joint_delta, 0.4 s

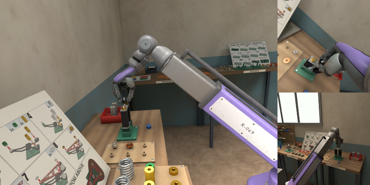R joints 37 130 159 12 -95 -15, 551 -311 976, 0 0 -100, 96 -29 0, 15, tips 15 32 122, 24 63 123, 6 62 122, -8 29 64, -17 31 57. Torso joints 263. Base. Camera 632 365 1181, -20 -94 -26, -97 23 -9

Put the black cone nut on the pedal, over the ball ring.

R500493494500507498485t501508498i499495499m500498499r500500499l501500501 B500500500
